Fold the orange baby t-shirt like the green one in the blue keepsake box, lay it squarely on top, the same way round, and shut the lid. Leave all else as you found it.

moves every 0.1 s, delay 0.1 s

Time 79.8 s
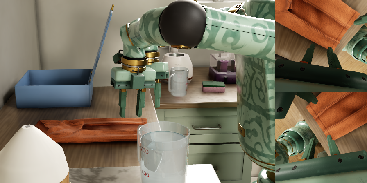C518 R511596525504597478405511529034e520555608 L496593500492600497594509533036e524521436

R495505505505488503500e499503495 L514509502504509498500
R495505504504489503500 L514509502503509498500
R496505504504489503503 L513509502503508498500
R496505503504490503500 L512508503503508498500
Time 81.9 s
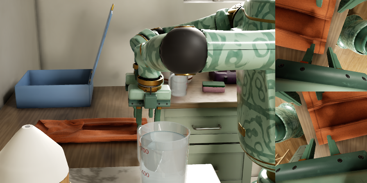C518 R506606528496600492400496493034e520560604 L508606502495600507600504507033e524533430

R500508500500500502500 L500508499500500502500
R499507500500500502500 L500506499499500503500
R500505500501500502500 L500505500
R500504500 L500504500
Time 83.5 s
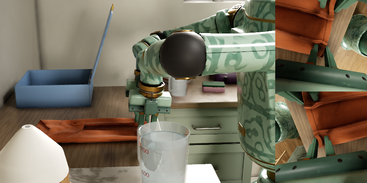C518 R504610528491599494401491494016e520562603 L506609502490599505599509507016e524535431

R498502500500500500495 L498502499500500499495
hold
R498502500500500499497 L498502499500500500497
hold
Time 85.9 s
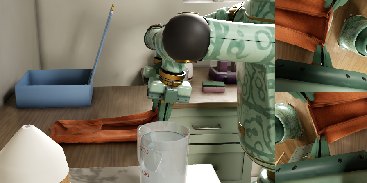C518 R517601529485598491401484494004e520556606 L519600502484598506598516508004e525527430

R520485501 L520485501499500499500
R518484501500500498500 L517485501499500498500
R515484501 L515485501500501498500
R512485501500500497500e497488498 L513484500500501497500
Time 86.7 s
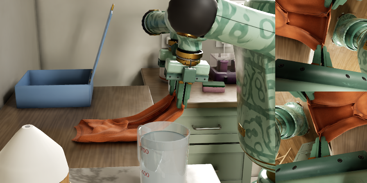C518 R529587530491599492401491493004e516543604 L531587503490599506599509507004e527515431

R505488500500500497500 L506488500500500497500
R504489500500500497500 L504489500500500497500
R504491500 L503491500
R502495500 L502495500500500499500
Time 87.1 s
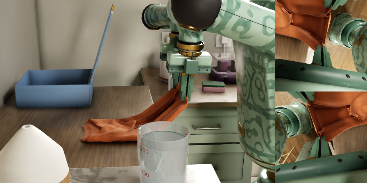C518 R531583530496600492400495494004e516538604 L533582503495600506600505507004e529511430

R500498500500500499500 L501498500
hold
hold
hold
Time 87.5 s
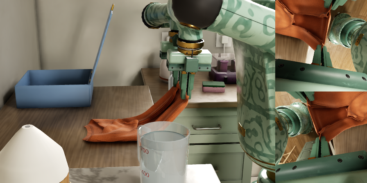C518 R531581530497600492400497494004e516537604 L533581503496600507600504507004e529511430

hold
R501500501e500513497
Re499527494
Re500531491
R500500500e500530490
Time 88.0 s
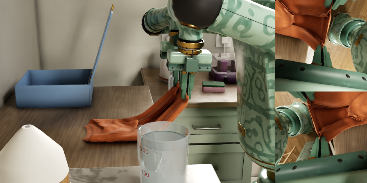C518 R531581530497600492400497494004e516543603 L533581503496600507600504507004e529511430

Re501528489
Re502525489
R500500500e502517491
Re501508495
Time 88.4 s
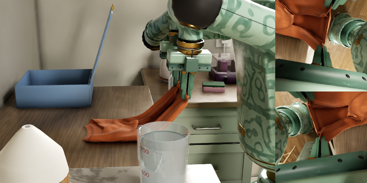C518 R531581530497600492400497494004e517555599 L533581503496600507600504507004e529511430

hold
hold
R495498500 L495498500500500499500
R489496499e499491504 L489496499
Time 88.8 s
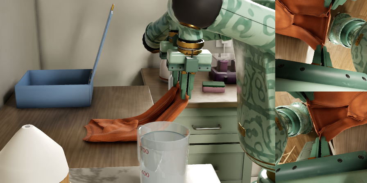C518 R531581530497600493400497494004e517558598 L533581503496600507600504507004e529511430

R485495499500500499500e499487505 L485495498500500499500
R483494499500500499500e499488505 L483494498500500499500
R481494499500500498500e499489504 L481494499500500499500
R480495498e499489503 L479495499500500499500
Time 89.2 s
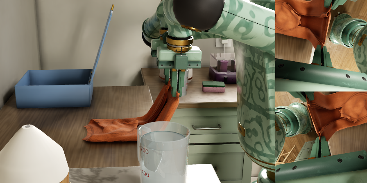C518 R524579529499600493400498494004e516553599 L526579503498600507600502507004e529511428

R479496498500500499500e499490502 L478496498500500498500
R478496498500499499500e499491501 L478497498
R477497498500500499500e499492501 L477498498500500499500
R476498499500500498500e498492499 L476498499500500499500
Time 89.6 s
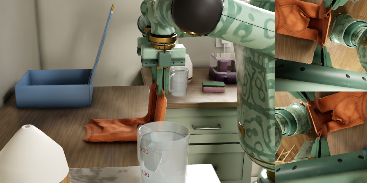C518 R514578528501600493400501493004e516549600 L516577502500600507600499507004e529513428

R476498498 L476498499501500499500
R476498498500500499500 L476498498501500499500
R477499498500500499500 L476500498500500498500
R477502498500500498500 L477502499
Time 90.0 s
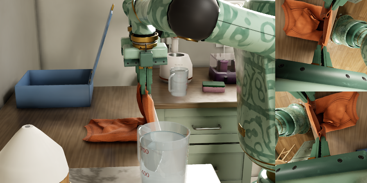C518 R503577527504600493400504493004e515547599 L505577501503600508600497507004e528516429

R476506498500500498500 L476506499500500499500
R476509498500500498500 L476509498500500498500
R478511498500500498500e499505491 L478511498500500498500
R479512498e499505491 L479511499500500498500
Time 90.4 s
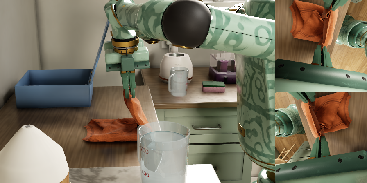C518 R494580527507600494400507493004e514548595 L496579500506600507600493507004e525520433

R481512498500500499500 L481512499500500498500
R483513498500500497500 L483513499501500498500
R486513498500500497500 L485513499501500498500
R487512499500500498500 L487513499500500498500
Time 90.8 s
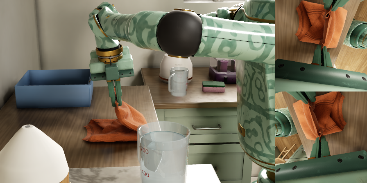C518 R484586526512599494401512493004e514551590 L486586499511599508599489507004e523526437

R489512499500500498500 L489512499500500498500
R490513499500500498500 L490512499500500498500
R492511499 L492511499
R494509499500500499500 L494509500500500499500
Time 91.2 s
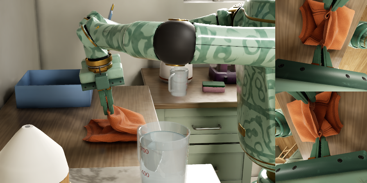C518 R479592525515599494401515493004e514554585 L481592499514599508599485506004e521531441

R497505499 L497505500
hold
hold
hold
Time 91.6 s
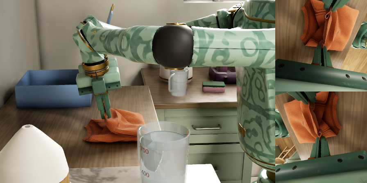C518 R478594525516599494401515493004e514555583 L480594499515599508599485506004e521533442

R499502500500500498500 L498501500500500498500
R496504500500500497500 L496503500500500496500
R494505500500500496500 L494506500500501495500
R494506500500500495500 L494507500501501495500
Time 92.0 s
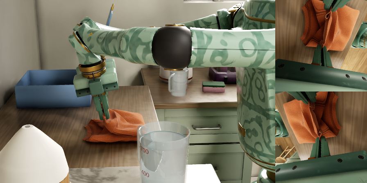C518 R476595525519598494402519493004e514556582 L478595499519598508598481506004e520534444

R493508499501500494500 L494508500501500495500
R493508499501500494500 L493508500500500494500
R494508499500500495500 L493508500500500494500
R494509500500499495500 L494508501500500496500
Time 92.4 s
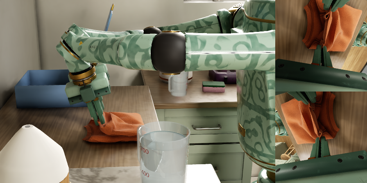C518 R473599525528596495404528493004e513554575 L475598498528596509596472505004e520538452

R494509499500499496500 L494508500500500497500
R495508499500500497500 L495508499500500496500
R497507500500500497500 L496507500500500497500
R498505500501500498500 L498506501500500498500
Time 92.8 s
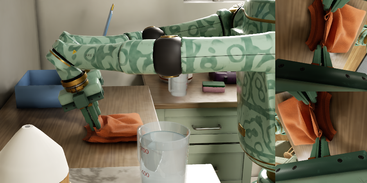C518 R471603525535594495406534492004e514553566 L473602498534594509594466505004e520542463

R499502499501500499500
hold
hold
hold
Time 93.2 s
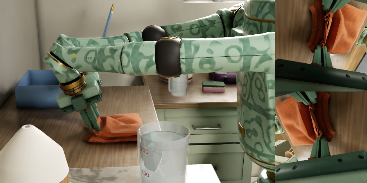C518 R470604525536593496407536493004e514551561 L472603498535593509593465505004e521544468

R504500501 L501500500
R507500501500500501500 Le501505498
R506500501 L501500500
R505500500499500501510 L500500499500500501510
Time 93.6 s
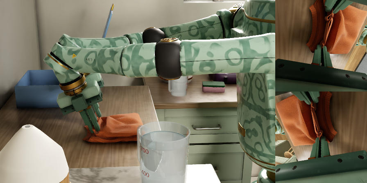C518 R472604525535594496406534493004e514554565 L472604498535593510593465505004e521545468

R503500500499500502506 L500500499500500503506
R500499501500501503506 L499499500499500504506
R498498500500500504500 L498498500499500505500
R497498500500500505510 L497498500500500505510
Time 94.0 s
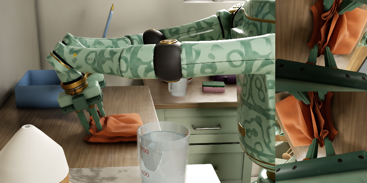C518 R472604525532595495405531493020e514556569 L472604498531595509595468505019e520545463

R496498499500500505500 L496498499500500504500
R496497499500500504510 L495497500500500504510
R494497500499500504500 L494496500500500505500
R493496500499500505500 L494496500500500505500
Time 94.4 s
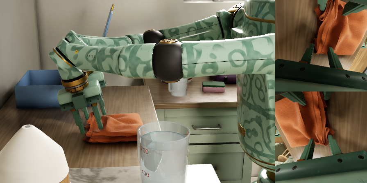C518 R470603525525597495403524493040e514556571 L469603498524597508597476506039e520544460

R496497500
L499499500
R500500500
hold
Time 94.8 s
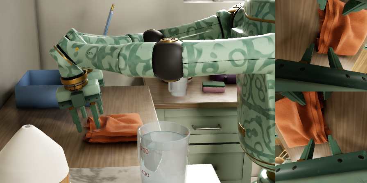C518 R468603525521598494402521492040e514556572 L468602498520598508598479505039e520543458

hold
hold
R501499500 L502499500
hold
hold
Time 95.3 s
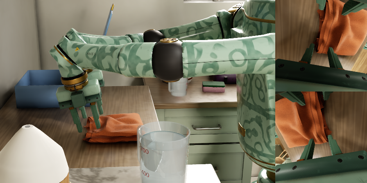C518 R468603525521598494402521492040e514556572 L468602498520598508598479506039e520543458

hold
R501496500500501501500 L501496500500500501500
R502492500500501503500 L501493500
R503489501500500504500 L501490500499500501500
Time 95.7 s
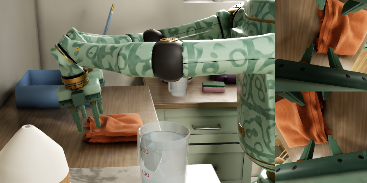C518 R468602525520598494402519493040e514556572 L468601498520598508598480505039e520543457

R503488501500500504500e500501508 L502489500499500501500
R504487502500500504500 L502490500499500502500
R507486501500500504500 L501491501
R513484503500503504500 L501493503499500502500
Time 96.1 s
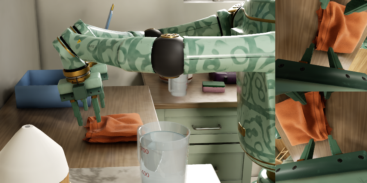C518 R470596525513599494401513493040e514556577 L469597498517598507598482506039e519540455

R520482504500505504500 L502495504499500502500
R529481505501506504500 L502496505499500503500
R537481506501507504500 L501496506499500503500
R542482507501507503500 L501497507499500503500
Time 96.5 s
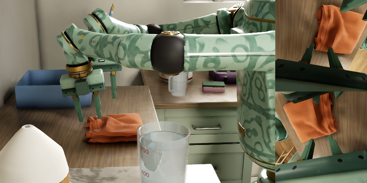C518 R478590526507600494400507499040e514554588 L469595500514599505599485506039e519539455

R544484508501507503500e503486526 L501499508499500502500
R541486507502508502500e503486521 L501500508499500502500
R538487507502509500500e503483516 L501500508499500502500
R535489507502509499500 L501500509499500502500
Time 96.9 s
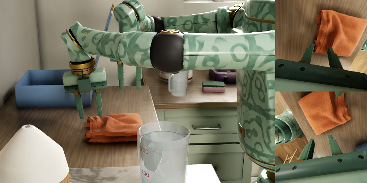C518 R497582530499600495401500513040e516548599 L469595503511599504599489506039e519538456

R533491508502509499500 L501501509
R530492508502508499500 L500501509499500501500
R529492507502508499500 L500501509499500501500
R526493506501508499500 L500501508499500502500
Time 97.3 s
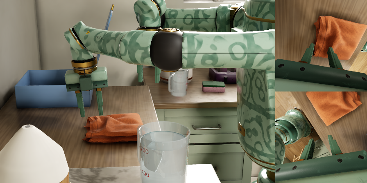C518 R511579533499600498403500525040e517540605 L469595507509600502599491506039e520538460

R523495506501507499500e502491505 L500502507
R520496506502506499500 L500502506499500501500
R516497504501504499500 L500501505
R509498502 L501500504
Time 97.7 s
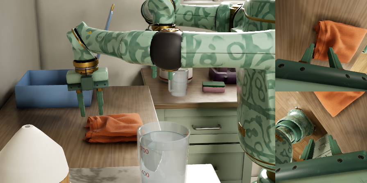C518 R521577536499600500406499535040e518535608 L469596510507600501600493506039e520539463

R504499501500501499500
hold
hold
hold
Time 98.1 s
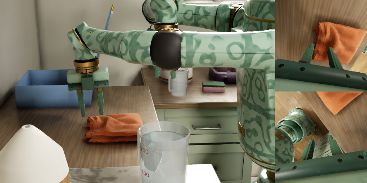C518 R522576537500600500407500536040e518534608 L469597511507600501600493506039e520539464

L500499499
L501499498 B500500499
L502499495500499500500 B501499497
L504499492500498500500 B502499494
R500500500 L504500490500498500500 B504498492
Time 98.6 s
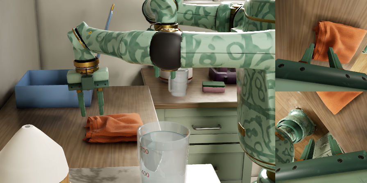C518 R522576537500600500407500537040e518534609 L469596511507600501600493507039e519539463

L505500487500498500500 B505498490
L506500484500498500500 B505497487
L509499481500497500500 B506497485
L510499480500496500500 B507496484
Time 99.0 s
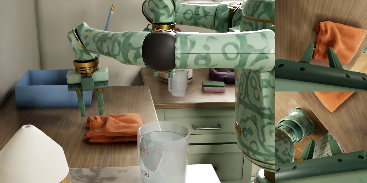C518 R521577540500600500408500539040e519534613 L469597511507600501600493507039e515538459

L509500477500496499500 B508496482
L510500476500496499500 B508496480
L511499474500496500500 B509495479
L512499473499496500500 B509495479
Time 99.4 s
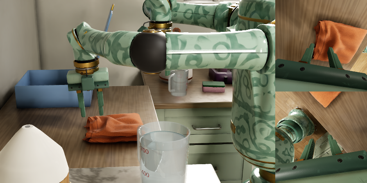C518 R518577547500600500410501545040e521534619 L469597510507600501600493507039e509538453

L511499472499496499500 B509495478
L512499471500495499500 B510494477
L512499471500495499500 B510494476
L512500472500495499500 B510495476
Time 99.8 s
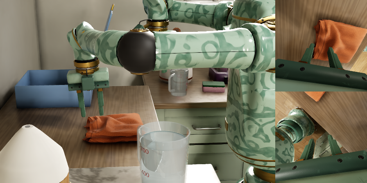C518 R517576556500600500414500550040e524534628 L469596510506600501600494507039e502537448

L512500472500495500500 B510495477
L512500471500496500500 B509495478
L512499473499496499500 B509495478
L512499474499496499500 B509495479
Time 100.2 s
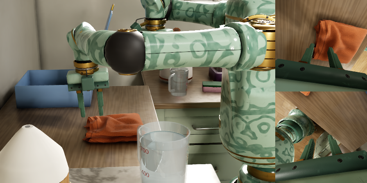C518 R515577565500600499417501556040e528534636 L469597510506600501600494507039e497536445

L510500476500496500500 B508495480
L509500477500496500500 B508496482
L508499480500497499500 B507496484
L507499482500497499500 B506496485
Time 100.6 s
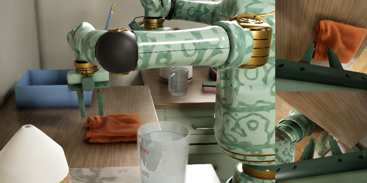C518 R514576573500600499421501561040e531534643 L469597510506600501600494508039e492535443

L507499485 B506497487
L506499487499498500500 B505498489
L504500489500498500500 B503498492
L504500492500499500500 B502499494
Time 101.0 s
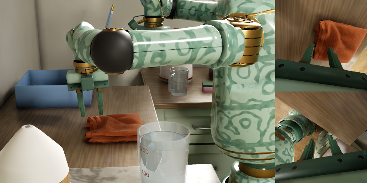C518 R514577579500600499424501565040e534534648 L468596510507600501599493507039e490535443

L503499495 B502499496
hold
L500500500
hold
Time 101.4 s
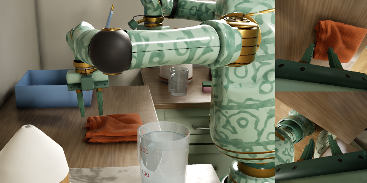C518 R514577580500600500424500566040e535534649 L468596510507600501600493507039e489535443

hold
hold
hold
L501502500
L501504500
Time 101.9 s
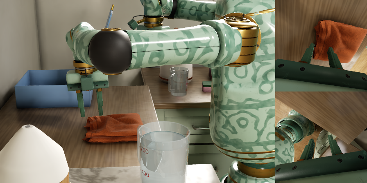C518 R514576580500600500424500565040e535534649 L468597510507600501600493507039e489535443

L500507500
L500508499
L501509499
L501510499500499500497
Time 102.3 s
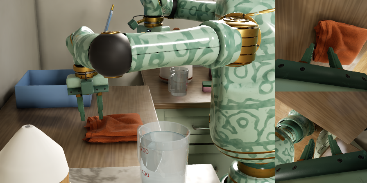C518 R514576580500600500424500565040e535534649 L468600510507600500600493507039e489537443

L501510500
L500510500
L501511500
L501510499
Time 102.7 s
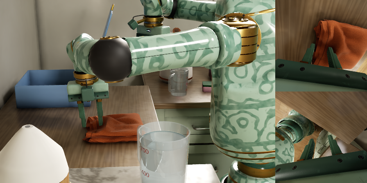C518 R514576580500600500424500565040e535534649 L469605510507600500599493508036e489539443

L500509499
L500508500
L501507500
L501506500
